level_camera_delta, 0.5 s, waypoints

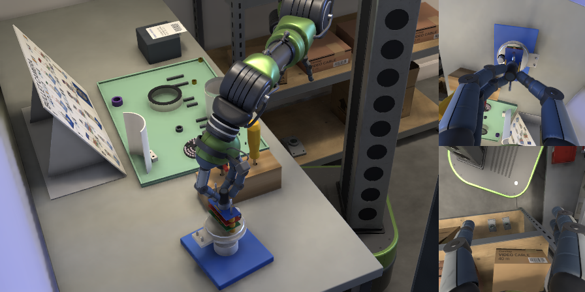R 210 1246 1881, -6 99 -15, -91 -12 -39, 126, tips 0 -75 146, 12 74 147, -12 74 147. L -32 860 909, 3 100 2, -83 4 -56, 13, tips 0 16 145, 12 -16 147, -12 -12 146. Base. Camera 1902, -3 63 77, 100 4 0

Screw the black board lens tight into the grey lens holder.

R500500500i500500500m500500500 L500500499500533501505t500503500i500497500m500496500 B500500500
